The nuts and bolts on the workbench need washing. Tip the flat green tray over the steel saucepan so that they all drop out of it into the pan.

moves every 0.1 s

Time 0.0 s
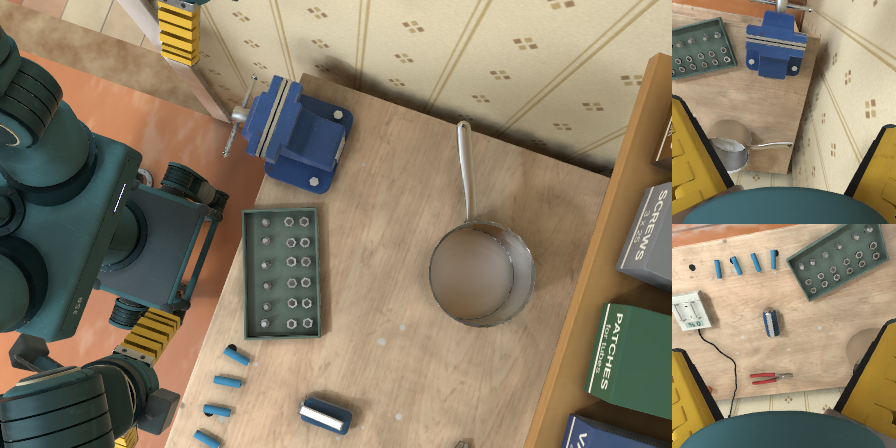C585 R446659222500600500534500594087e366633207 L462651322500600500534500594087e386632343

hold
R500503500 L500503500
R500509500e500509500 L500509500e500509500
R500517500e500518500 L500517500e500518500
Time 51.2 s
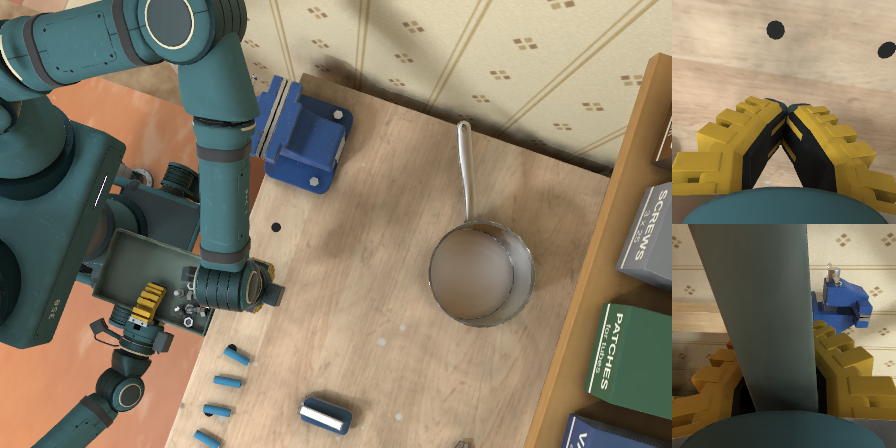C585 R411785241534508594490401512004e342734148 L467745245510599496533500594000e457659322

L547483516
L547485517
L548485517
L545487517
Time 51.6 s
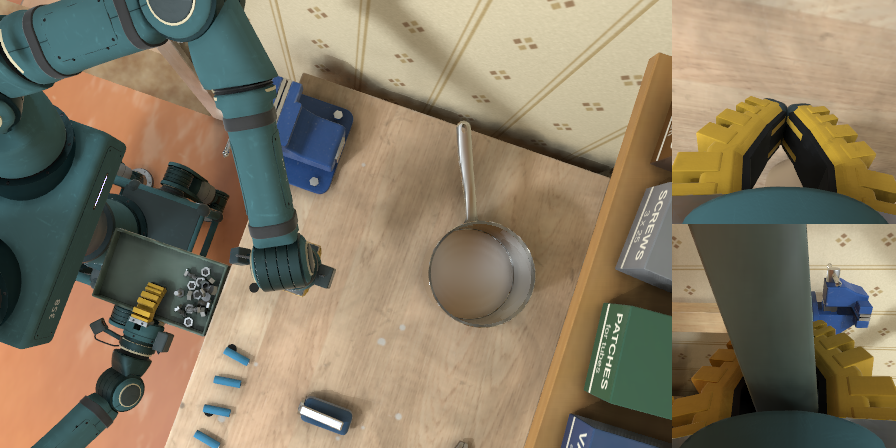C585 R411785241534508594490401512004e342735148 L484739251510599496533500594000e456660329

R500499500 L537490514
L527494510e502507505
L514497504
hold
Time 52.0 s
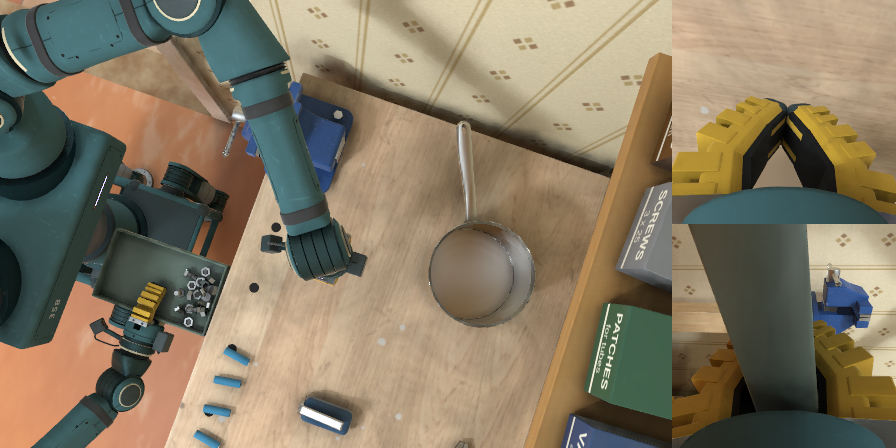C585 R411785242534508594490401512004e342734148 L496736256510599496533500594000e457662331

L500500500
hold
R500499500 L500499500
R499496500 L500494500
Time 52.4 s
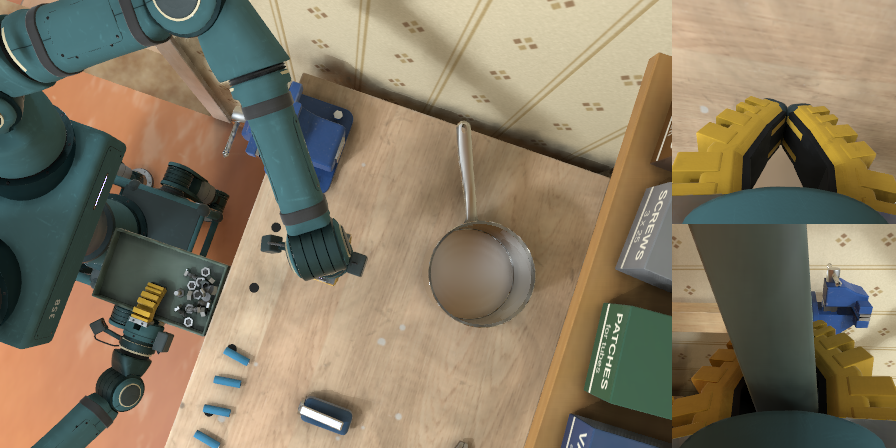C585 R411785241534508594490401512004e342734148 L496736256510599496533500594000e457662331

R498493501 L499486500
R498487501 L498473501
R499482500 L497462502
R502478499 L496452503e488478505
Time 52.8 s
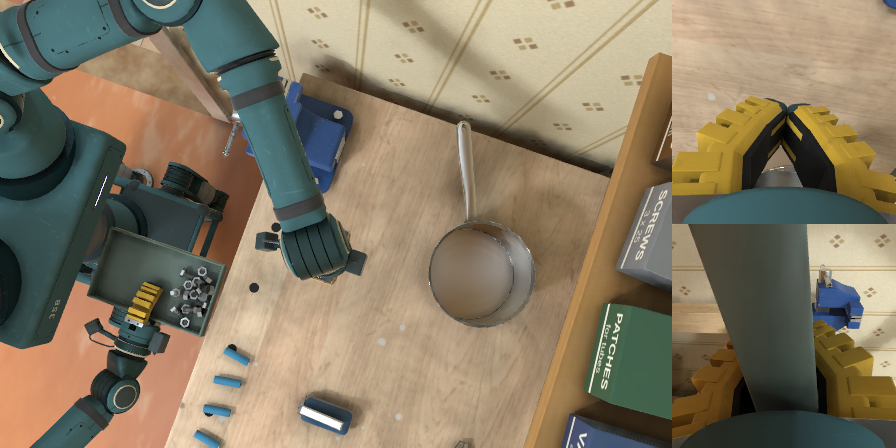C585 R410779242534508594490401512004e342732146 L495724256510599496533500594000e454656331

R505477498 L494449504e487478506
R511477496 L492450506e485477507
R518477495 L491450507e483476507
R526475494501502499500 L488450508e482475508
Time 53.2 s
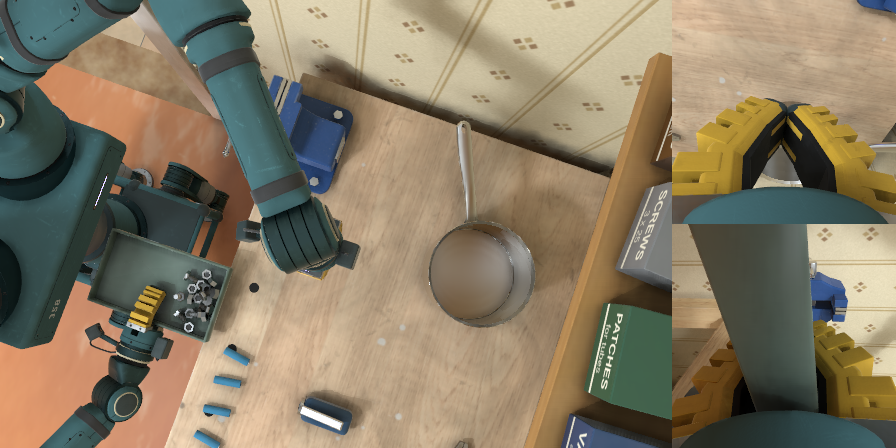C585 R414771240534508594490401512004e344726144 L492706258510599496533500594000e448647334

R532472494501503499500 L485451510e480475509
R536471496501505499500 L483453512e478476510
R537472499501507500500 L481455513e477477510
R538473502501508500500 L480459513e476478510
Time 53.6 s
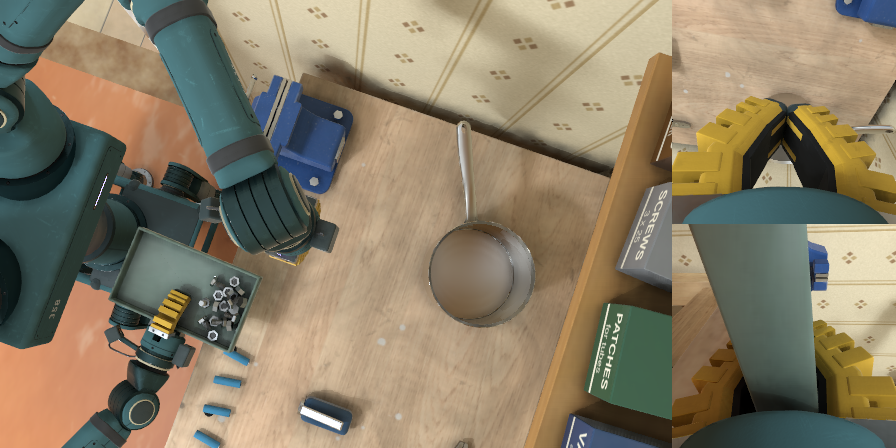C585 R430759239541507591491401512004e351722143 L484684263511599496533500594000e439637339

R539474503501509500500 L480463513e477480510
R541476505502510500500 L484473511
R542477507502511500500 L489483507
R542480508502511500500 L495493503
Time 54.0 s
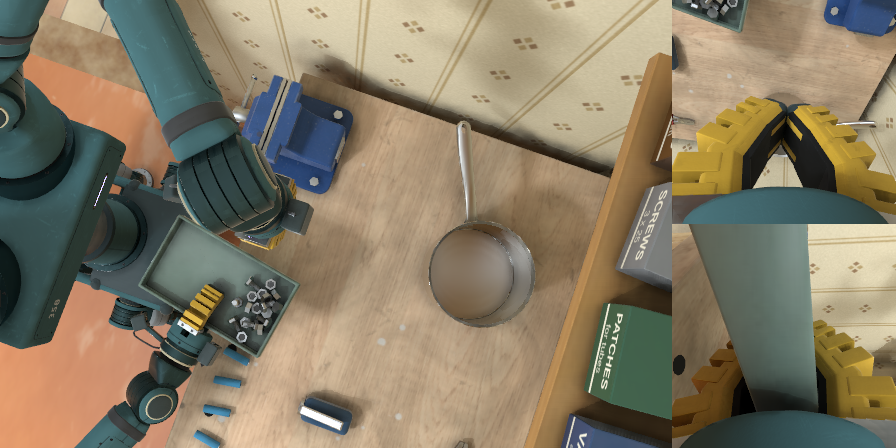C585 R447749241553506585494401511004e359724145 L478674267511599496533500594000e431630342

R542480509501510500500
R542482511501510500500
R543482512501511500500
R542485512501510500500
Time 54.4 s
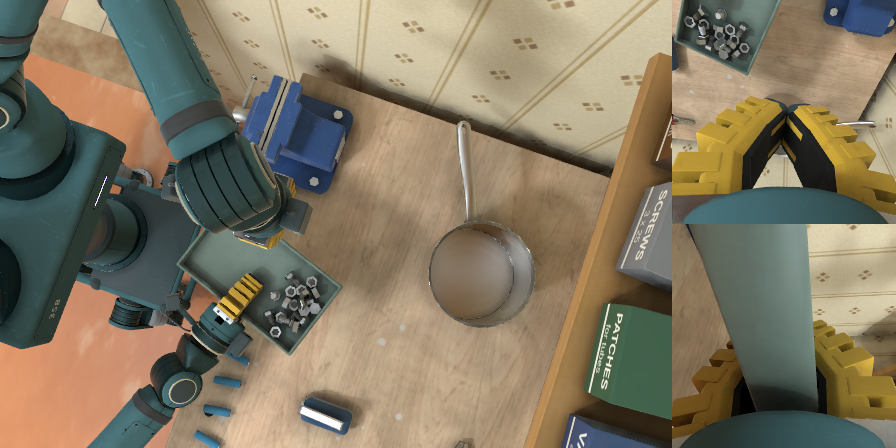C585 R462743245563505578497401510004e370729150 L478674267510599496533500594000e430630342

R542486512501510500500
R543487513501509500500
R543488514501509499500
R543490515501509499500
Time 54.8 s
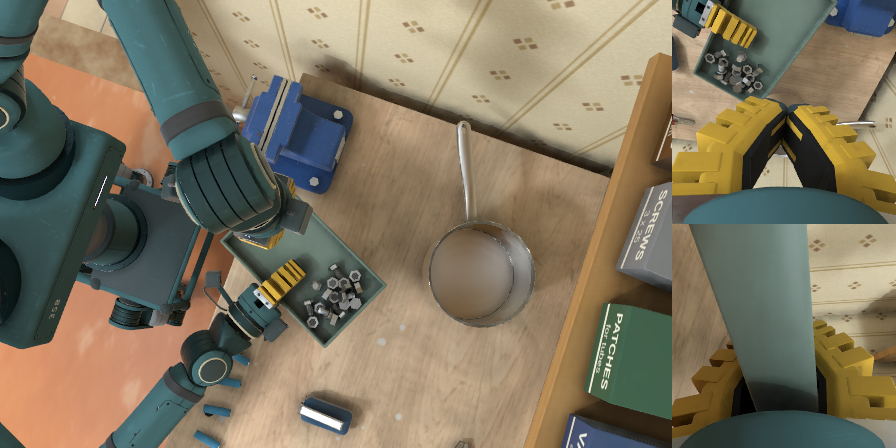C585 R482737251573504568499400508004e384734158 L478674267510599496533500594000e430630342

R543492515501508500500
R543492516501507500500
R544493516500507500500 L500500501
R543495516500506500500
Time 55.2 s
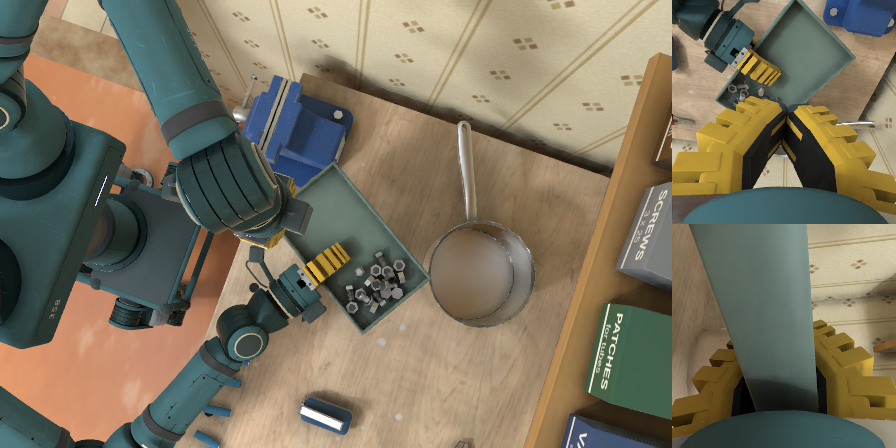C585 R498734257578504562500400507004e397736169 L478674267510599496533500594000e430630342

R543496516500506500500
R543498516500505499500e529502534
R543499517500504499500e528501536
R542500517500503499500e527496535
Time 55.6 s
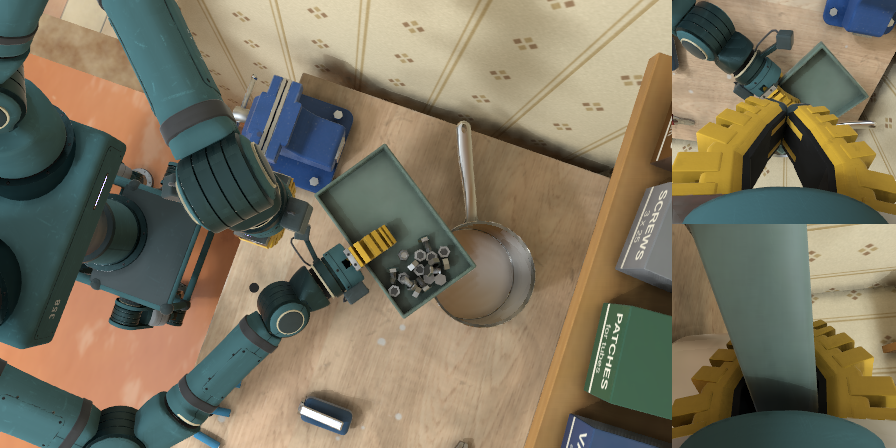C585 R518733265582504557501400506004e410736183 L478674267510599496533500594000e430630342

R540500516500503500500e526492534
R534501513e521492530
R527501511
R518501507499501499500
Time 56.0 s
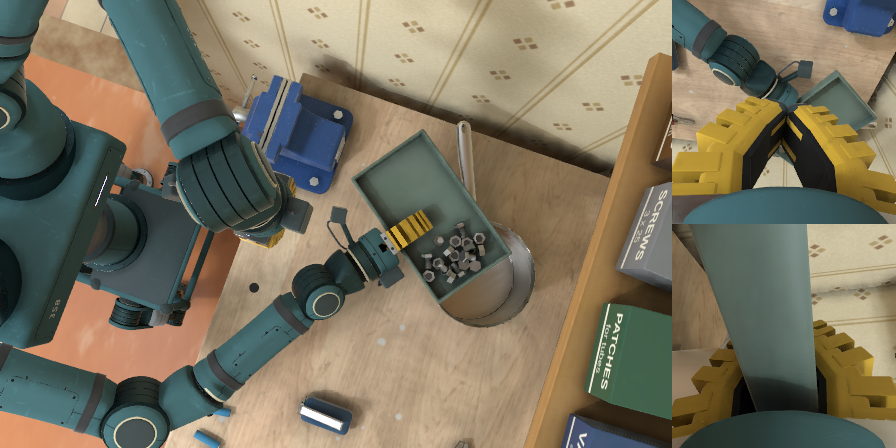C585 R531734270583504555502400505004e419732195 L478674267510599496533500594000e430630342

R511501504
R505501501
hold
hold
hold
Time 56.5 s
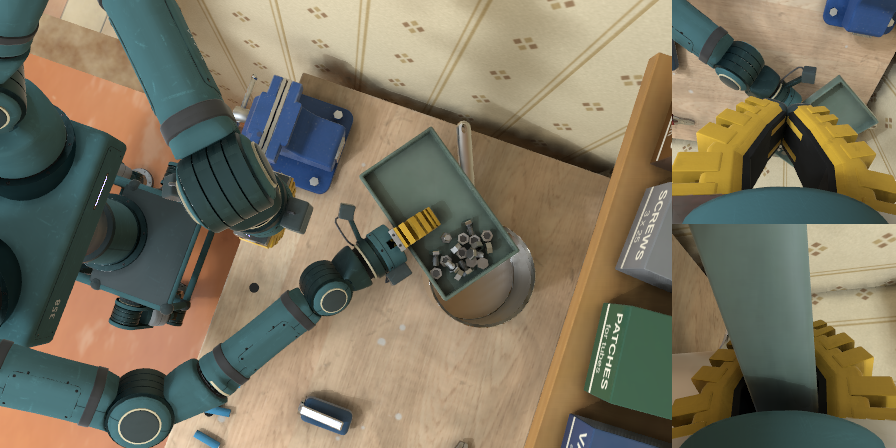C585 R533734271584504555502400505004e421731198 L478674267510599496533500594000e430630342

R500499501500501503500
R500499502502502508500
R500499504504503513500
R501498504505504516500
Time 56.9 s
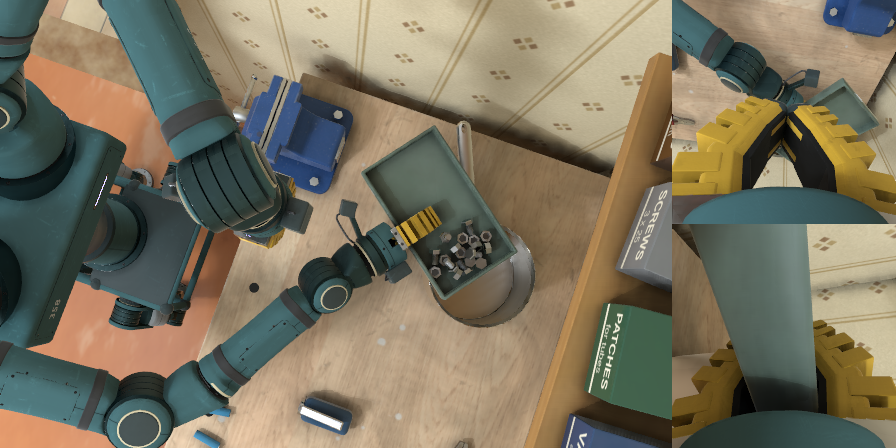C585 R533734271584512553513401502004e422727197 L478674267510599496533500594000e430630342

R504491505506505517500
R506485504506506516500
R507481504506507516500e511463507
R507481503506507515500e511466510
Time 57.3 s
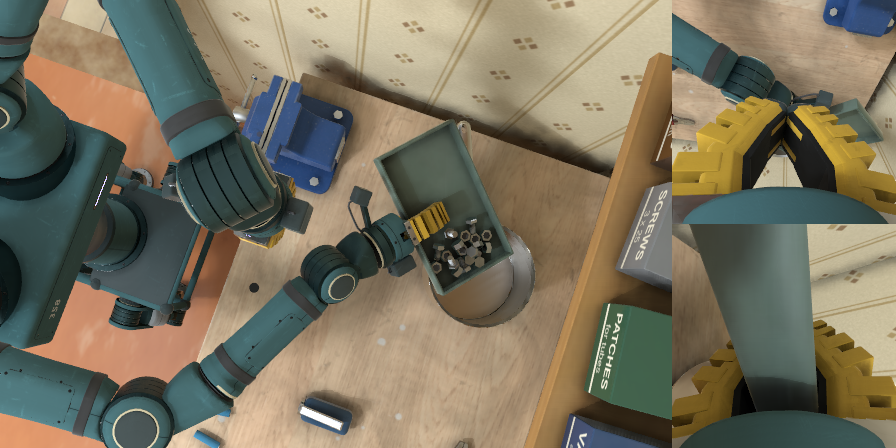C585 R535730273584527548536407491004e427713199 L478674267510599496533500594000e430630342

R508481503506507514500e509470512
R508485501506507513500e508476513
R508486499506507512500e507482513
R508488498506507512500e504486512
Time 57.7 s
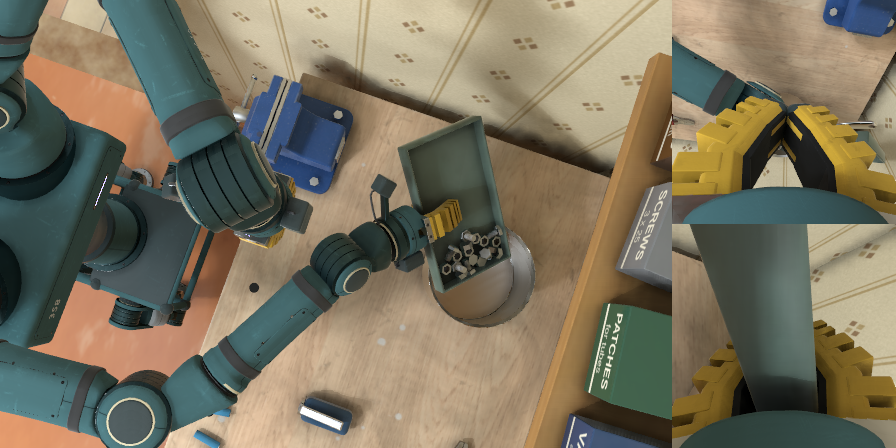C585 R538724274581540543552418478004e430702204 L478674267510599496533500594000e430630342

R508489498506508512500
R508490497506509511500
R509491496508509510500
R509491495509510509500
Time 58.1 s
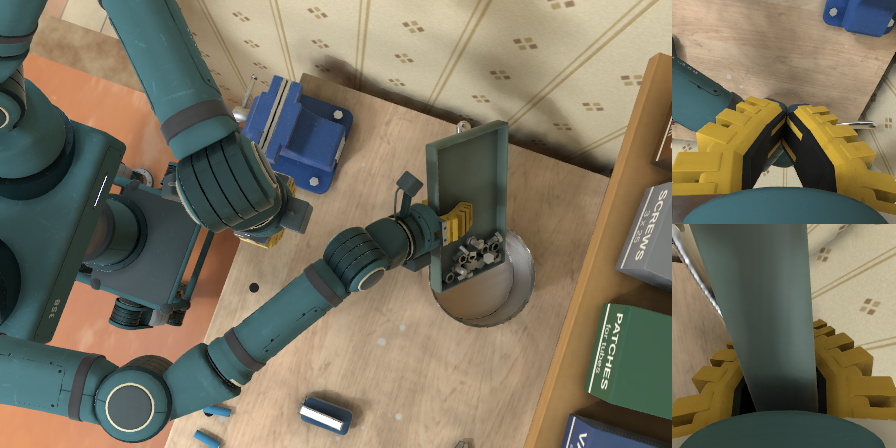C585 R542720273578549538562430463004e432698209 L478674268510599496533500594000e430630342

R509493494510511509500
R509493494511511508500
R507495494509508506500
R505497495506506503500
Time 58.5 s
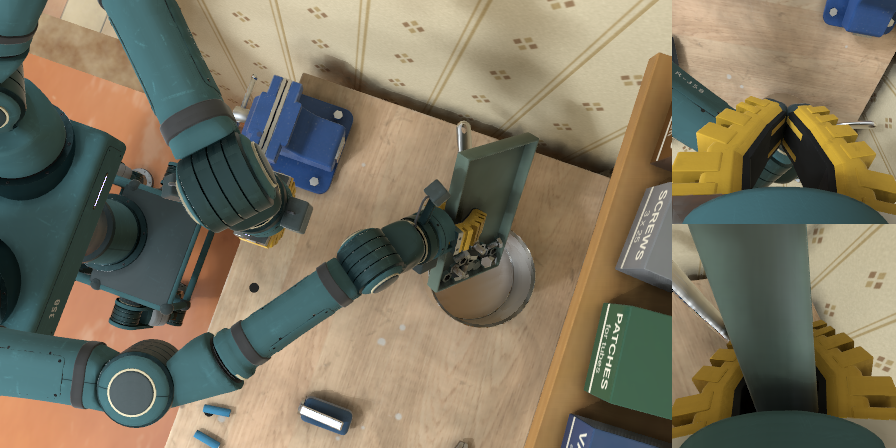C585 R545718271577553535563445445003e433697214 L478674268510599496533500594000e430630342

R502498497503503501500
hold
hold
R499499500499500500500
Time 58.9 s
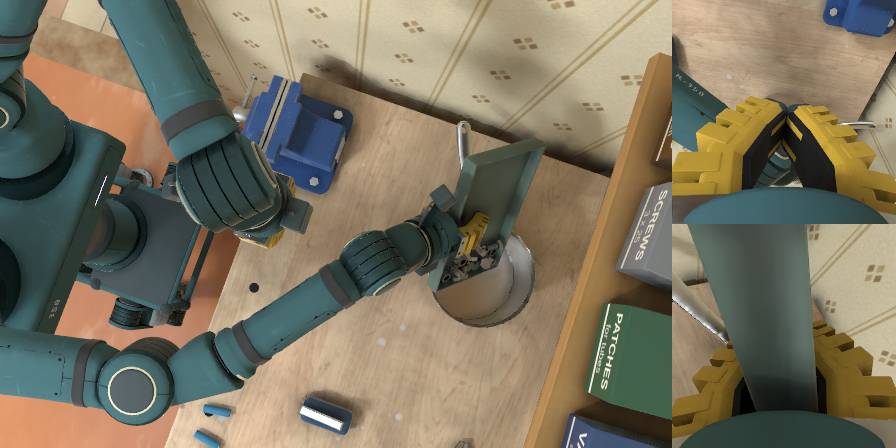C585 R546718270577553534562448441003e433697215 L478674267510599496533500594000e430630342

hold
hold
R503498498503503501500
R507497496507506503500
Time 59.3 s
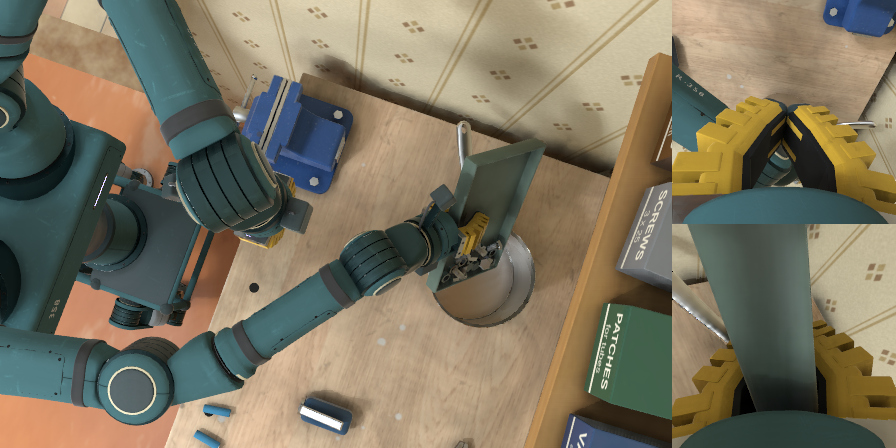C585 R546718270577553534562449440003e433697215 L478674267510599496533500594000e430630342

R510497494511510505500
R511497493512511505500
R511497490514512504500
R510498489514512504500
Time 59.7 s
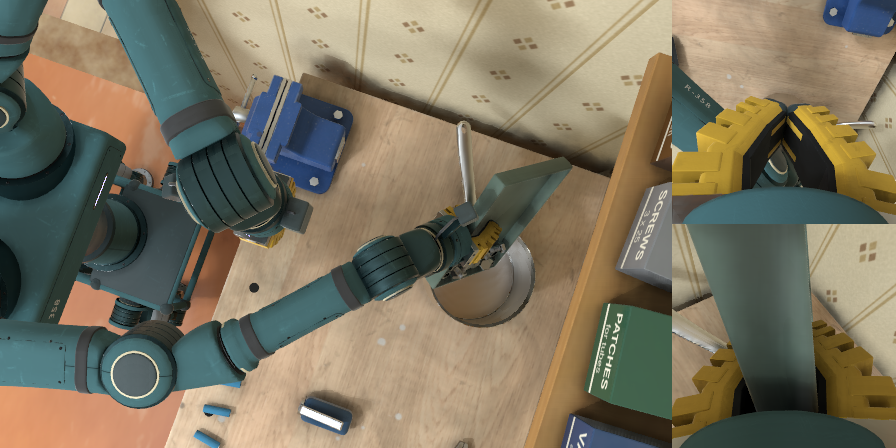C585 R550717267578554532556463426003e434697221 L478674267510599496533500594000e430630342

R510499488514513504500
R509499489515513504500
R509499489515512504500
R509499487515512505500
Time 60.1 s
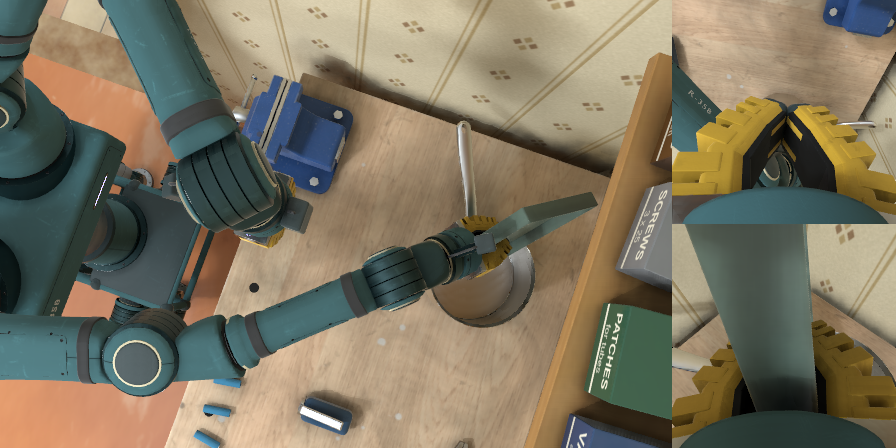C585 R555717262580552529541487410003e434697225 L478674268510599496533500594000e430630342

R508498488514512504500
R507497488514512504500
R506496489514512503500
R505495490514511503500
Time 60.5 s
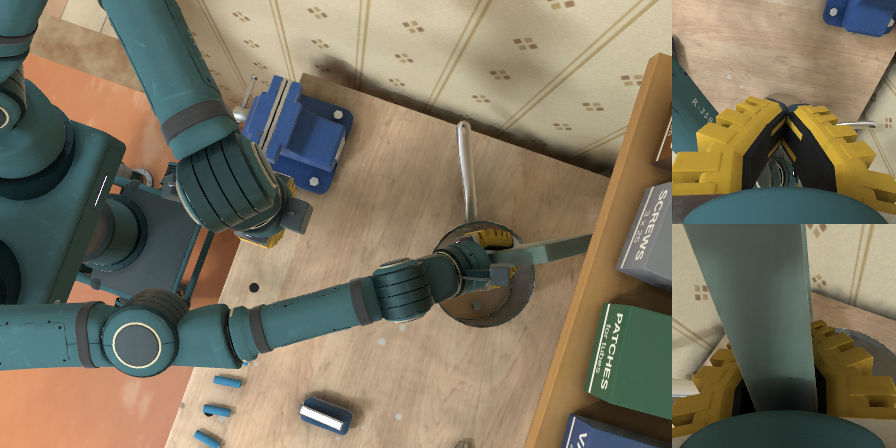C585 R558716257582551526525509404003e434695231 L478674267510599496533500594000e430630342

R503495491513510502500
R502495492513509501500
R502496491513509500500
R501497491512508500500
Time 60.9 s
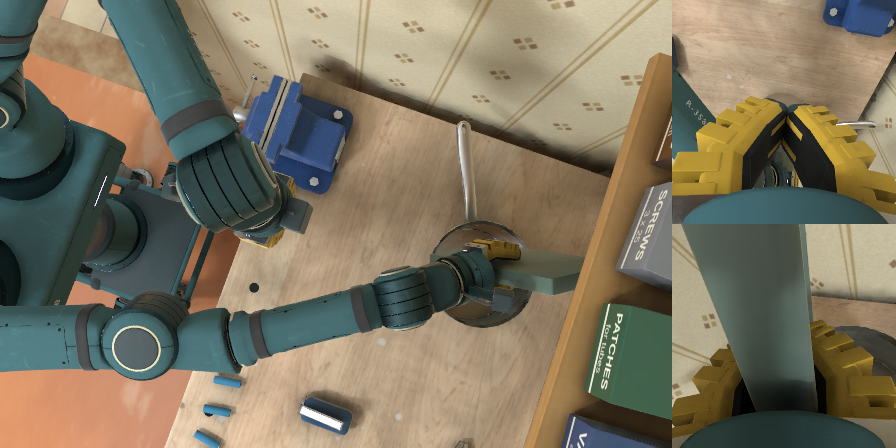C585 R559715253584548525512528405003e434696229 L478674267510599496533500594000e430630342

R501498490512508500500
R500499489513508500500
R499501489513508500500
R499502488513508499500
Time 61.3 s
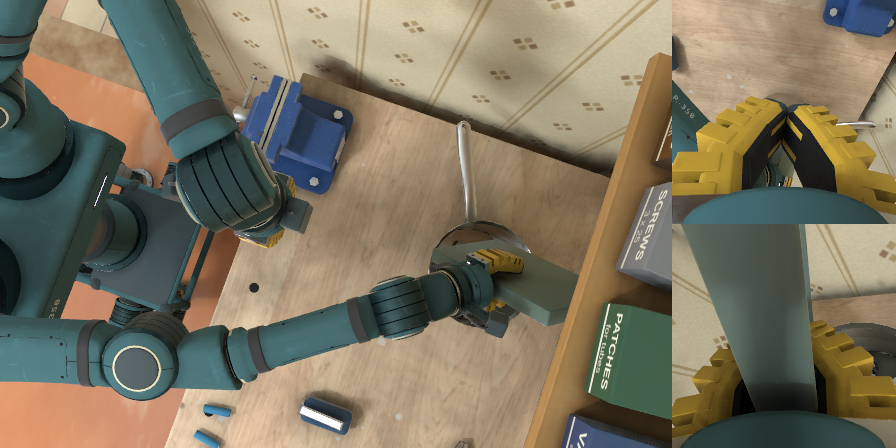C585 R559715249587543523501545411003e434698222 L478674267510599496533500594000e430630342

R498504488513508499500
R498506488513507498500
R498505491510505498500
R498504494507503499500
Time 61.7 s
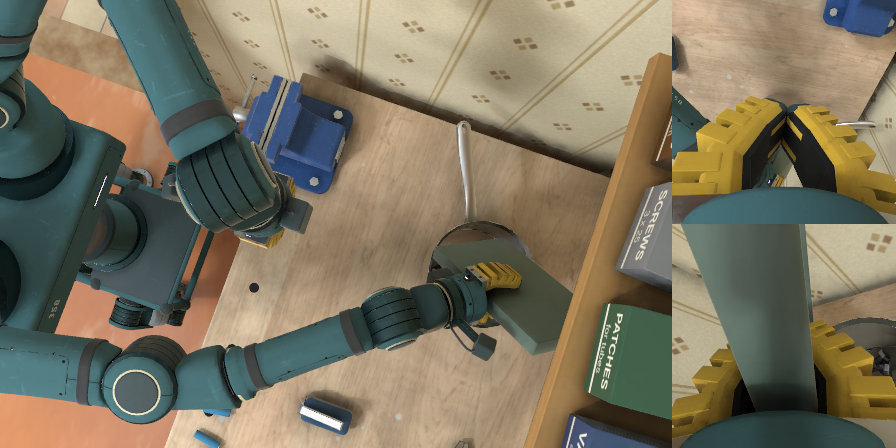C585 R559717245590538521494558419003e433701214 L478674267510599496533500594000e430630342

hold
R499501500501501500500
R500500500
hold
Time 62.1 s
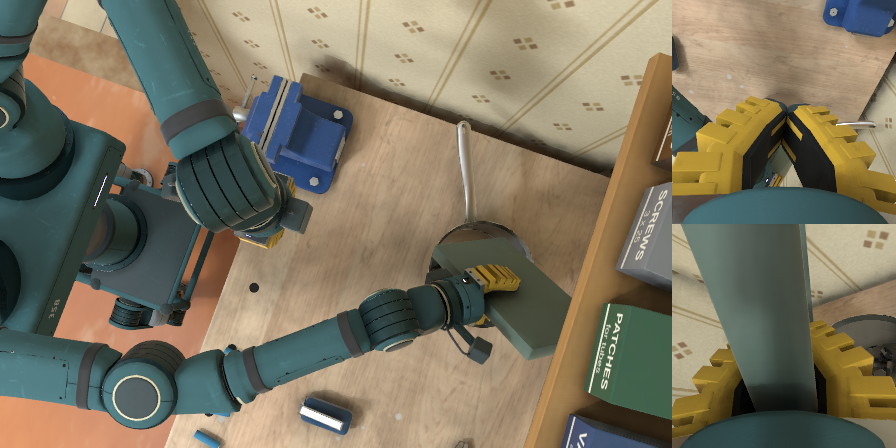C585 R558717244591537520492562422003e432702213 L478674267510599496533500594000e430630342

R500498500 L499499500
R497494500498498500500 L497494503
R493489500495495500500 L494488508500500501517
R488485499490492501500 L489476515501500502500
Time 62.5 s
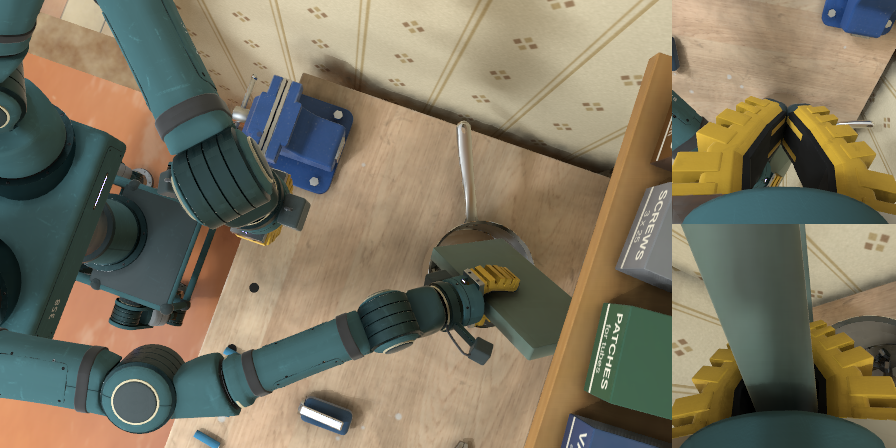C585 R557716244590538522494559420003e432701211 L477672269510599496533500594000e429628343

R485481500487489502500 L484466521501500503537e477488509
R481480499485487503500 L481458526501500503500e472485510
R478481500486486503500 L481457528501500503540e470485508
R475483499485486503500 L481456528501500503528e468483505
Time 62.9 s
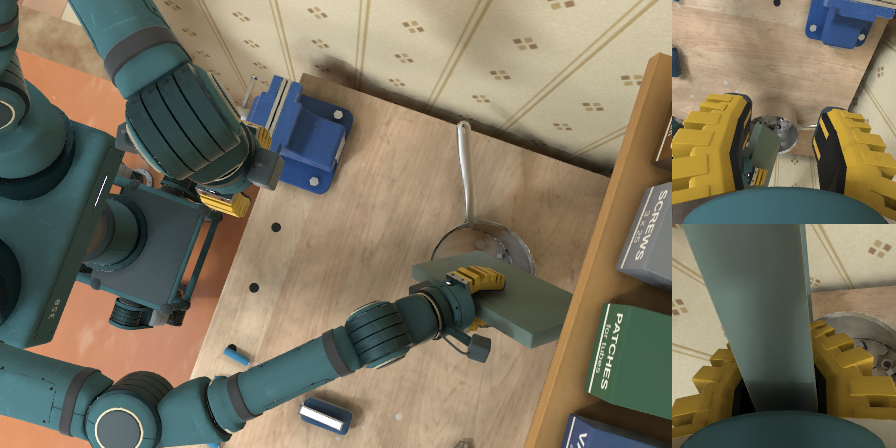C585 R551709244585545527505545411003e430695202 L471658277507600497533501594042e417622347

R473487499485486503500e491491477 L480457527502500504532e469485502
R470491499485487503500 L480458526502501504500e471486500
R468496500486487503500 L482462524502501503512e474488498
R466498500485487503500 L487471519501500502500e481491498
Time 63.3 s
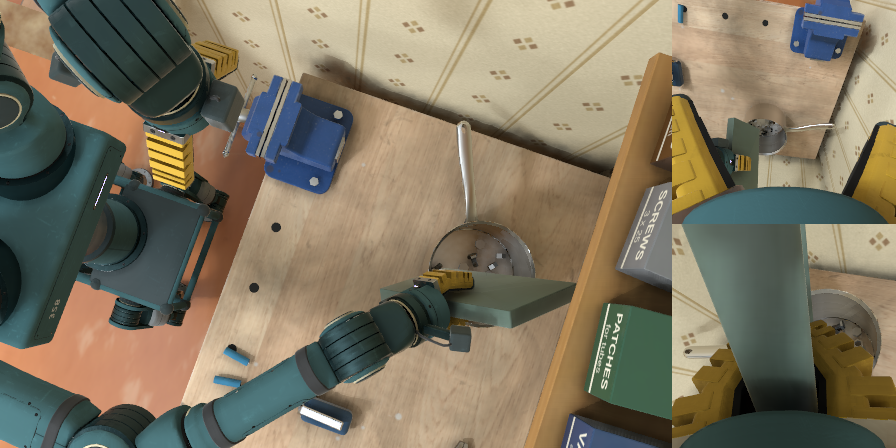C585 R538704244577556533523523406003e426691192 L463639289502600499534501594087e405616347

R464500500485486503500 L491480513501500502500
R464501500486486503500 L496491507
R462502500485486503500
R461502501485487503500
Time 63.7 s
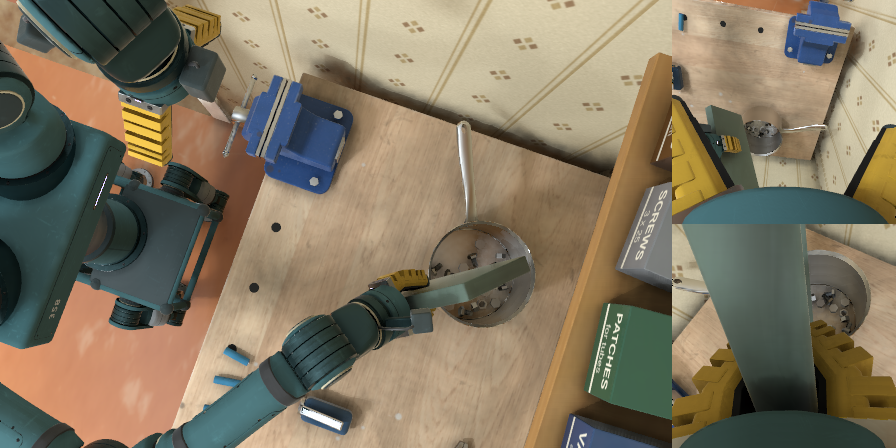C585 R523705244568565534541505409003e420687182 L460634292500600499534500594087e402615346

R460502502485487503500e486489482
R460506503485487504500e488492485
R460510502485487504500 L500500500
R461514503485487503500
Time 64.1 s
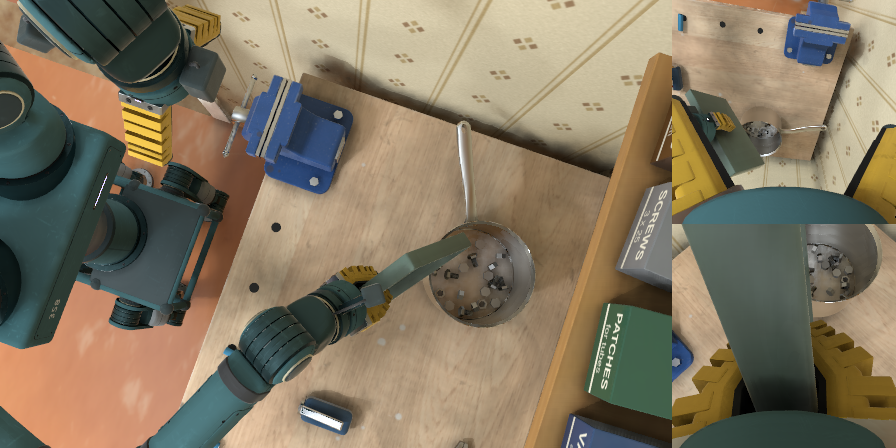C585 R507707244559575530557488418003e415683175 L460634293500600500534500594087e402615346

R461517503485486503500
R462521504485486503500
R463525504485487503500
R465527504486487503500e495499495
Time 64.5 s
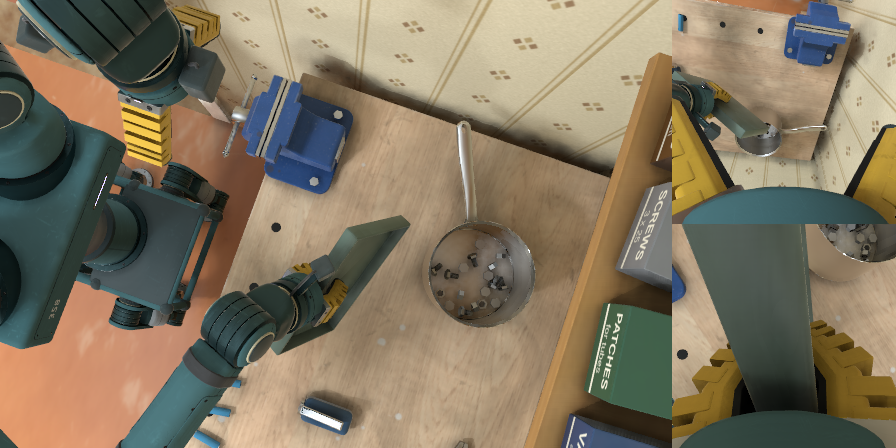C585 R493714246552582525570476433003e410679171 L460634292500600500534500594087e402615346

R466530504485487504500e497502496
R468531505485487503500
R470533506485487503500
R472534506485486503500
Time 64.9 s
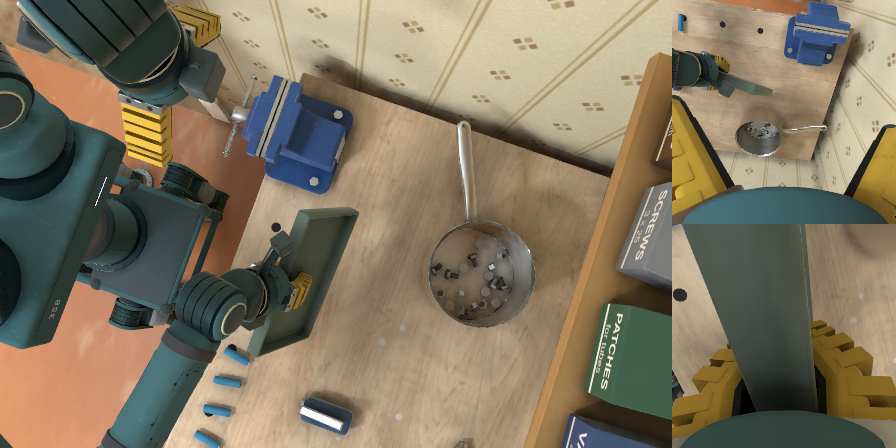C585 R478728248544589514583466456003e410679171 L460634292500600500534500594087e402615346

R475534505485487503500
R478534504486487503500e508505508
R480534504486487503500e510508510
R482536504487489503500e511510511
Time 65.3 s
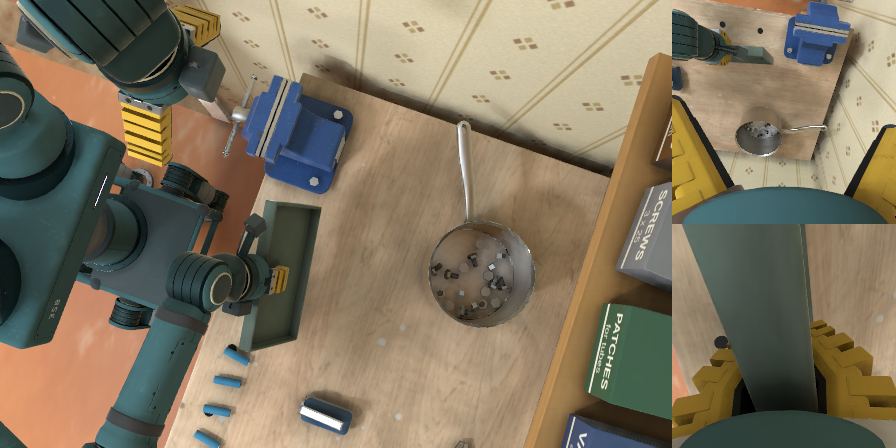C585 R469743250538592503591463480003e413681174 L460634292500600500534500594087e402615346

R485535505489491502500
R490527504493494501500
R496516503
R500507501
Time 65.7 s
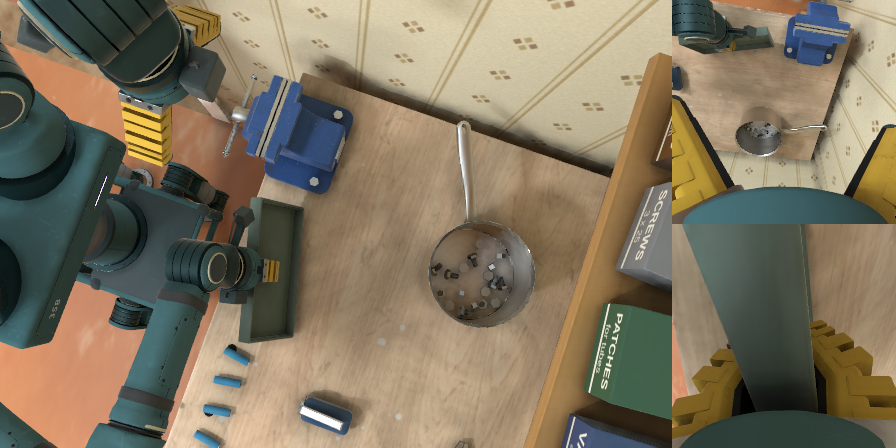C585 R465754251537593496593463492003e417684178 L460634293500600500534500594087e402615346

hold
hold
hold
R499500500500500500527
hold
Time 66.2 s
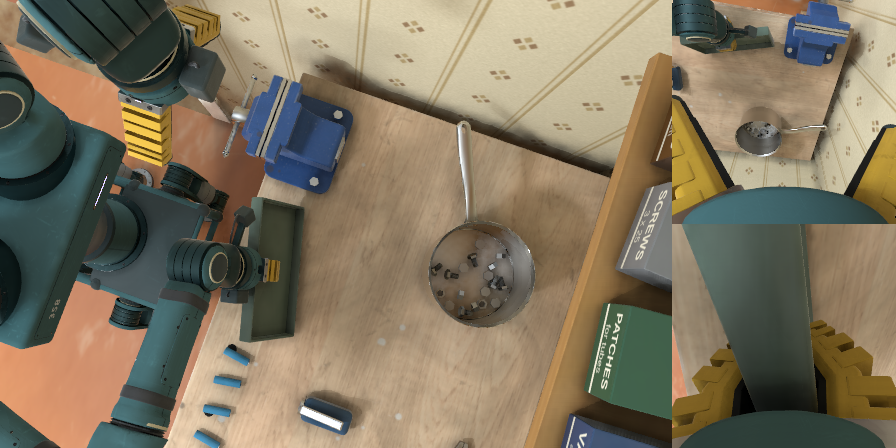C585 R465755251537593497593463492003e417685178 L460634292500600500534500594087e402615346

hold
hold
hold
hold
R502499499
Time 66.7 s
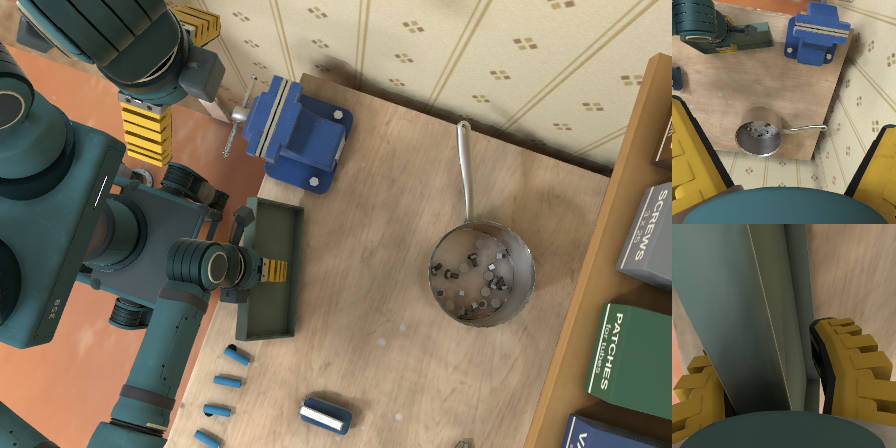C585 R464755251537593496593463492035e417684178 L460634292500600500534500594087e402615346

R505496499
R506491499
R503484500500500498500
R498480500500500497500e496491497
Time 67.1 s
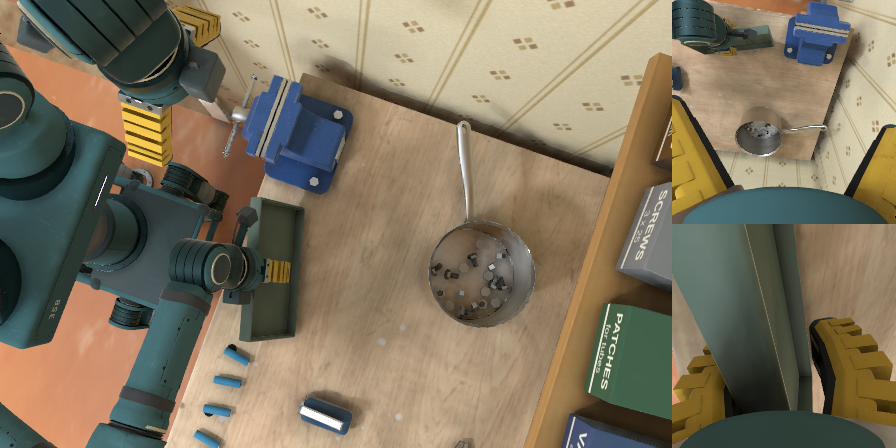C585 R466752251538593496592462492035e416682178 L460634292500600500534500594087e402615346

R494479501500500497500
R491485501500500495500
R487492501499500490500
R483501501498500486500
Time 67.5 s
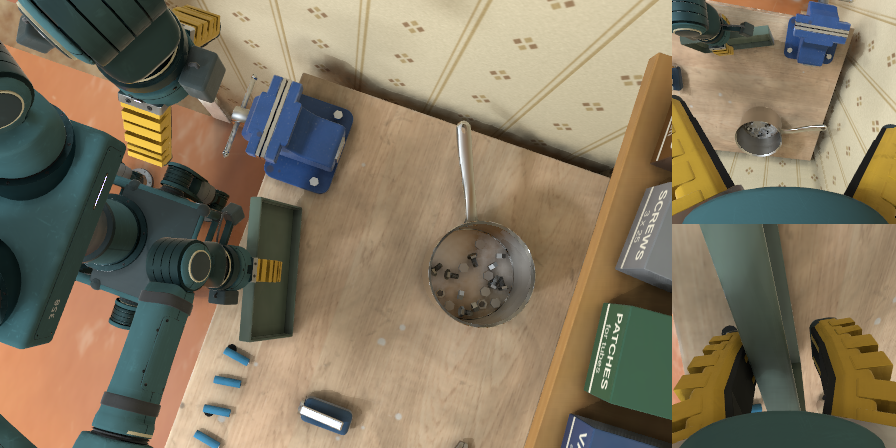C585 R463745251543590496590457492036e414678176 L460634292500600500534500594087e402615346

R481507502498500484500
R480511502498500483500
R480514502499500482500e505520502
R481516502499500482500e507526504
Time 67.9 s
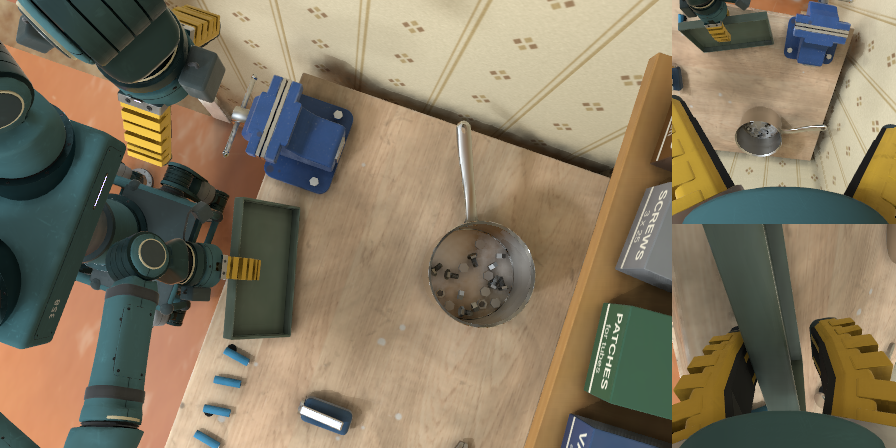C585 R455749252565576494576435494036e415682176 L460634293500600500534500594087e402615346

R481519502499500483500e509529508
R483520502498500484500e510530509
R485521502498500485500e511532511
R487523501499500486500e509530513
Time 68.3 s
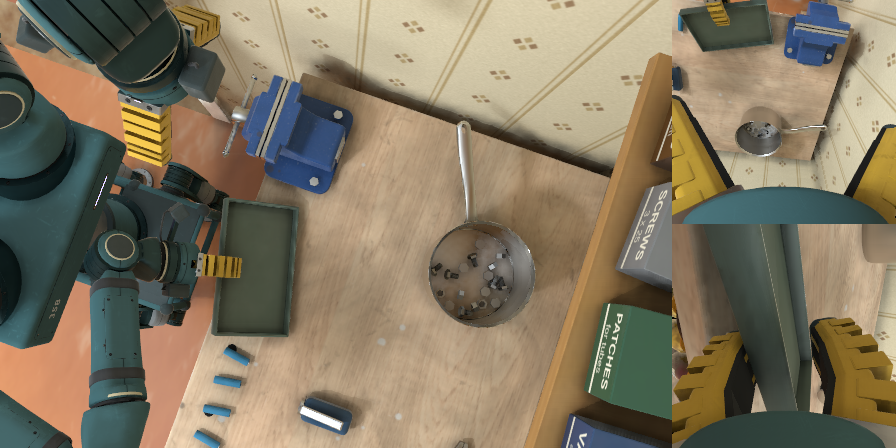C585 R448757253580559493559419495036e419694179 L460634293500600500534500594087e402615346

R489524501499500488500e508529514
R491526501499500490500
R493525501499500492500
R496522500500500494503
